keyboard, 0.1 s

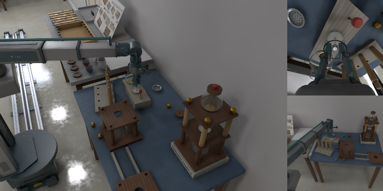R -47 894 1116, 0 100 0, -57 0 -82, 19. Camera 1011, 0 67 75, 100 1 0

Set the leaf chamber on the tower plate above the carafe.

> r7
